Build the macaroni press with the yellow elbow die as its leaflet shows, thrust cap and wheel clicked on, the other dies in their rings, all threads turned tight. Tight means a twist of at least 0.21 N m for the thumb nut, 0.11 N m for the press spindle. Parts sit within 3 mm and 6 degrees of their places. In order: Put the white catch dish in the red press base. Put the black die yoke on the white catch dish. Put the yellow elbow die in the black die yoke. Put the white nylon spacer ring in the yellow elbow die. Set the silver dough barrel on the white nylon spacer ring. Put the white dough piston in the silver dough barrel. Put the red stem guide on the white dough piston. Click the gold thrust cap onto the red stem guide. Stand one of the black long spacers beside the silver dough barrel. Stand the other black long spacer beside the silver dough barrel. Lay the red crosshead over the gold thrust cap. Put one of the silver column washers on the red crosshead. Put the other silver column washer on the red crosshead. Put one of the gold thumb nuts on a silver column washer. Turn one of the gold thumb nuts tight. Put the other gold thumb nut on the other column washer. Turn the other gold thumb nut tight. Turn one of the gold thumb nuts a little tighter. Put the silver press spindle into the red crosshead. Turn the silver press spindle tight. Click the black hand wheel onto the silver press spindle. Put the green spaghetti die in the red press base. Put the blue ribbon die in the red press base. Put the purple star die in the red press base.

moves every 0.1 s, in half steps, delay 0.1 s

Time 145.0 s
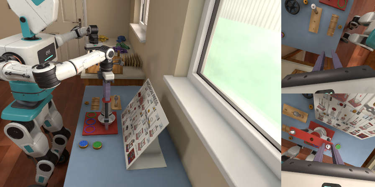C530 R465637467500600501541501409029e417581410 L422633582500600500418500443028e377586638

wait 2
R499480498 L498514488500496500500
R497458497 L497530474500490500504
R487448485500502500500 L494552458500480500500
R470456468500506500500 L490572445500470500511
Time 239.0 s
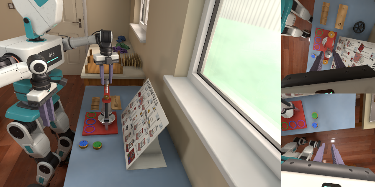C530 R414633403500600500491500400029e352587366 L462622486500600500579500562039e443573556

L500500500500386500500
L500500500500382500500
L500500500500382500500
L500500500500382500500
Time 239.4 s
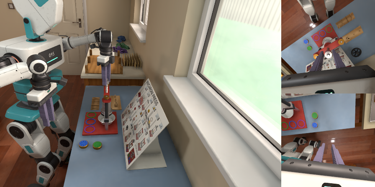C530 R414633403500600500491500400029e352587366 L462622486501600501503499600039e443570556

L500500500500382500500
L500500500500382500500
L500500500500382500500
L500500500499382498500e494482505
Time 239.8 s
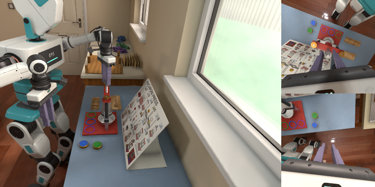C530 R414633403500600500491500400029e352587366 L462622486500600501423499564039e442567556

L500500500499382498500
L498498501498382501500
L500498500498382501500
L500500500500382500500e490478501
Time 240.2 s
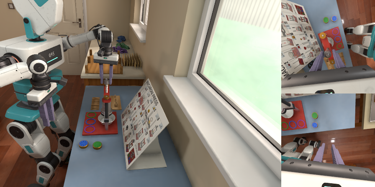C530 R414633403500600500491500400029e352587366 L462622486500600500402500480039e440564557

L500500500500382500500
L500500500500382500500
L502500499500382500500
L500500500500384500500
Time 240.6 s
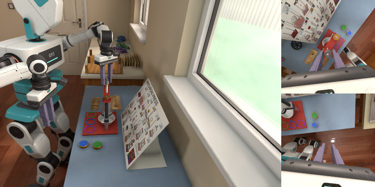C530 R414633403500600500491500400029e352587366 L462622486499600500455500411039e438559557

L500500500500384500500
L500500500500382500500
L500500500500382500500e485472494
L500500500500382500500
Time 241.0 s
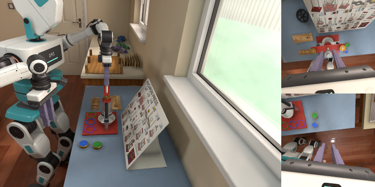C530 R414633403500600500491500400029e352587366 L462622486500600499541500409039e436555556

L500498500500382500500
L500498500500382500500
L500500500500382500500
L500500500500390500500
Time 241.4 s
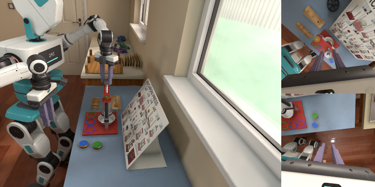C530 R414633403500600500491500400029e352587366 L462622486500600499597499476039e432549555

L500500500500432500500
L500500500
hold
hold
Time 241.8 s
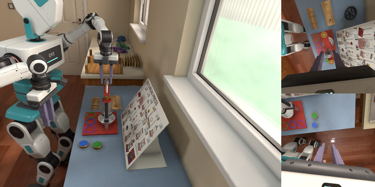C530 R414633403500600500491500400029e352587366 L462622486501600500600499506039e431547554

L500500500500500500487
hold
hold
hold
hold
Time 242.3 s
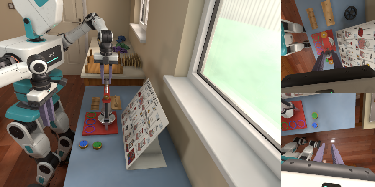C530 R414633403500600500491500400029e352587366 L462622486501600500600499506030e431547554

hold
L500500500500528500496
L500500500500574500500
L500500500500606500500
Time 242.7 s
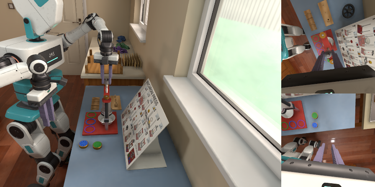C530 R414633403500600500491500400029e352587366 L462622486500600500598500480030e432549555

L500500500500616500500
L500500500500618500500
L500500500500618500500e512518505
L500500500500618500500
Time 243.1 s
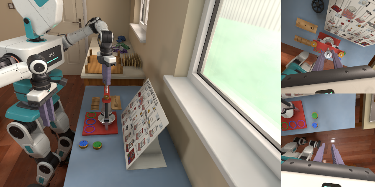C530 R414633403500600500491500400029e352587366 L462622486500600500546500411030e436554556

L500500500500618500500
L500500500498618501500
L500500500498618501500
L500500500500618500500
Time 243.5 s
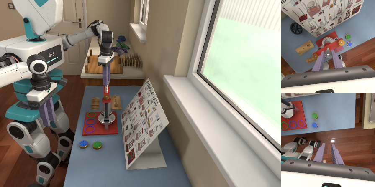C530 R414633403500600500491500400029e352587366 L462622486499600500459500409030e439560557

L500500500500618500500
L500500500498618501500
L500500500498618501500e506514500
L500500500500618500500
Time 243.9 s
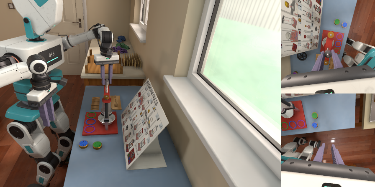C530 R414633403500600500491500400029e352587366 L462622486500600501403500476030e440564557

L500500500500618500500
L500500500500618500500
L500500500500618500500
L500500500500618500500
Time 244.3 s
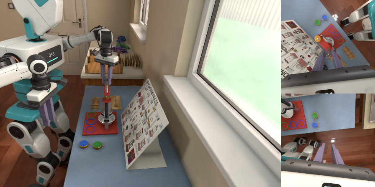C530 R414633403500600500491500400029e352587366 L462623486500600501420500561030e442568557

L500500500500618500500
L500500500500618500500
L500500500500618500500e503508500
L500500500500618500500
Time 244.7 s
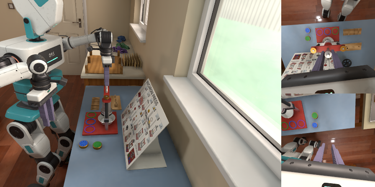C530 R414633403500600500491500400029e352587366 L462623486501600500498500600030e443570557

L500500500500618500500
L500500500500618500500
L500500500500618500500
L500500500500590500510
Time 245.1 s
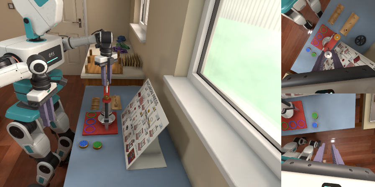C530 R414633403500600500491500400029e352587366 L462623486500600500577500564030e444573557

L500500500500542500509
L500500500500512500500
hold
hold
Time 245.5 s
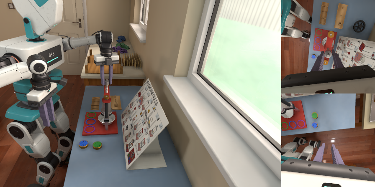C530 R414633403500600500491500400029e352587366 L462623486500600500588500548040e444574556

hold
L500500500500472500500
L500500500500424500500
L500500500500392500500e496484501
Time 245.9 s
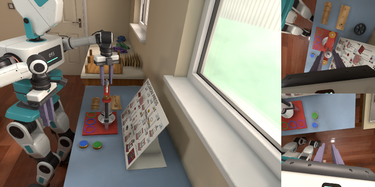C530 R414633403500600500491500400029e352587366 L462623486500600500572500569039e444573557

L500500500500384500500
L500500500500382500500
L500500500500382500500
L500500500500382500500
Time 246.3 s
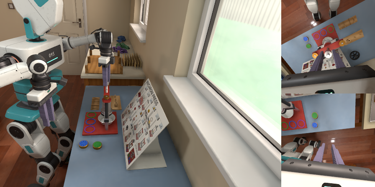C530 R414633403500600500491500400029e352587366 L462623486501600500491500600039e443570557

L500500500500382500500
L500500500500382500500
L500500500500382500500e494482502
L500500500498382501500
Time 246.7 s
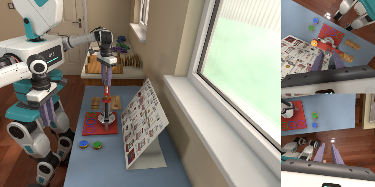C530 R414633403500600500491500400029e352587366 L462623486500600501417499555039e442567556

L500498500499382498500
L500500500500382500500
L500500500500384500500
L500500500500384500500e491478502
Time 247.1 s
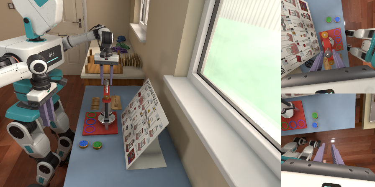C530 R414633403500600500491500400029e352587366 L462623486500600501405500469039e441564557

L500500500500382500500
L499500498500382500500
L500500500500382500500
L500500500499382498500
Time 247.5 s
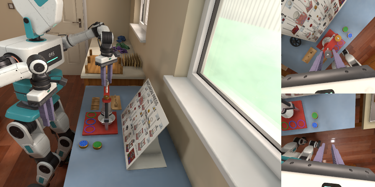C530 R414633403500600500491500400029e352587366 L462623486499600500465500406039e439560557

L500500500500382500500
L500498500500382500500
L500500500500382500500e485472494
L499500498500382500500
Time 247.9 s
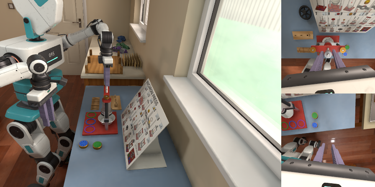C530 R414633403500600500491500400029e352587366 L462623486500600499552500414039e436555557

L500498500500382500500
L501500502500382500500
L500500500500384500500
L500500500500410500500
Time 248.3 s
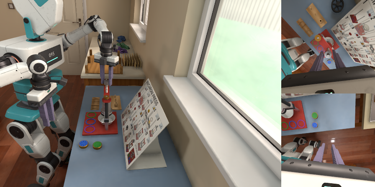C530 R414633403500600500491500400029e352587366 L462623486501600499599499487039e433549555

L500500500500456500500
hold
L500500500
hold
L500500500500500500487
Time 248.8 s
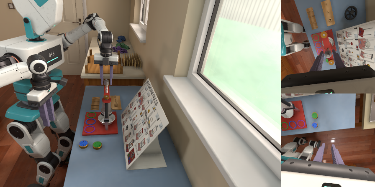C530 R414633403500600500491500400029e352587366 L462623486501600500600499506039e432548555

hold
hold
hold
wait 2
L500500500500528500500
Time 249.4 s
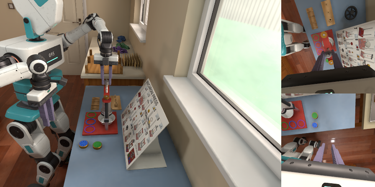C530 R414633403500600500491500400029e352587366 L462623486501600500600499506030e432548555

L500500500500576500500
L500500500500606500500
L500500500500616500500
L500500500500618500500
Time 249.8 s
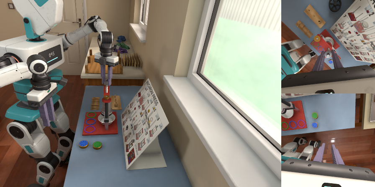C530 R414633403500600500491500400029e352587366 L462623486500600500580500440030e435553556

L500500500500618500500
L500500500500618500500e510518502
L500500500500618500500
L500500500500618500500
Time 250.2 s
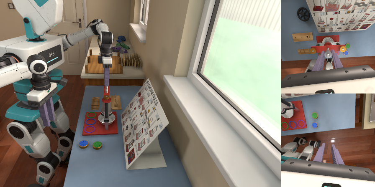C530 R414633403500600500491500400029e352587366 L462623486500600500502500400030e438558557

L500500500500618500500
L500500500500618500500
L500500500500618500500
L500500500498618501500
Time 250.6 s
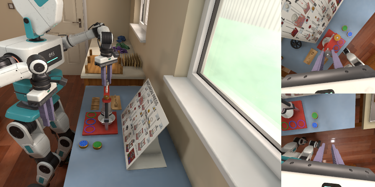C530 R414633403500600500491500400029e352587366 L462623486500600500423500436030e440563557

L500500500498618501500
L500500500500618500500e504512499
L500500500500618500500
L500500500500618500500
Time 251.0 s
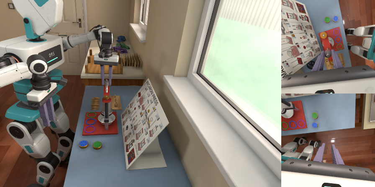C530 R414633403500600500491500400029e352587366 L462624486500600500402500520030e441566557

L500500500500618500500
L500500500500618500500
L500500500500618500500
L500500500500618500500
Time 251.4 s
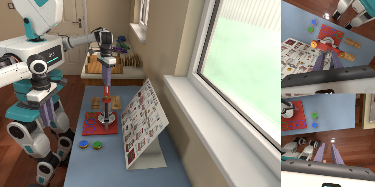C530 R414633403500600500491500400029e352587366 L462624486500600500455500589030e443570557

L500500500500618500500e501504502
L500500500500618500500
L500500500500618500500
L500500500500618500500
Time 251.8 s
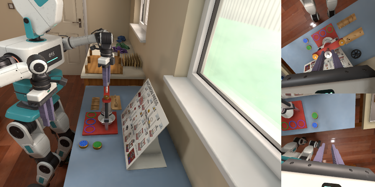C530 R414633403500600500491500400029e352587366 L462624486500600500542500591030e443572557

L500500500500618500500
L500500500500590500510
L500500500500542500509
hold
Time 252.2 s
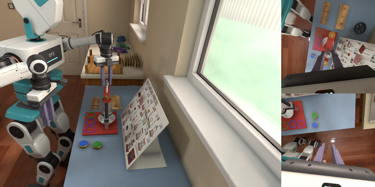C530 R414633403500600500491500400029e352587366 L462624486500600500587500549030e444574556

hold
L500500500500500500500
hold
L500500500500476500500
L500500500500430500500
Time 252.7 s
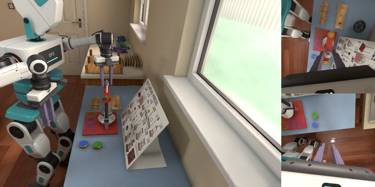C530 R414633403500600500491500400029e352587366 L462624486500600500586500550039e444574556

L500500500500400500500
L500500500500392500500
L501500502500390500500
L500500500500390500500
